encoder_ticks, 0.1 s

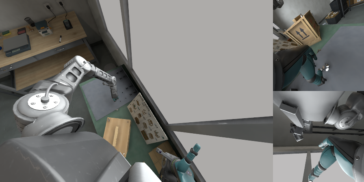R joints -37 16 -17 137 4 75 -5, 254 -161 706, 67 20 72, -68 -23 70, 96, tips 15 -12 123, 21 106 124, 4 106 125, -13 107 122. L joints 46 52 -120 61 -34 48 25, 247 411 62, 1 -1 -100, 56 83 -1, 26, tips 16 -18 107, 16 -75 107, 6 -43 74, -10 -41 66. Torso joints 674. Base. Head 45 69. Camera 200 39 1012, 26 26 -93, 71 -71 0
1630,2225,1857,3608,2089,2904,1989,96,15,-12,123,21,106,124,4,106,125,-13,107,122,2570,2645,686,2739,1663,2595,2332,26,16,-18,107,16,-75,107,6,-43,74,-10,-41,66,674,0,0,2048,2559,2830

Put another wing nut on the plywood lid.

1630,2225,1857,3608,2089,2904,1989,96,15,-12,123,21,106,124,4,106,125,-13,107,122,2531,2606,698,2678,1672,2605,2297,26,16,-18,107,16,-75,107,6,-43,74,-10,-41,66,674,0,0,2048,2558,2830
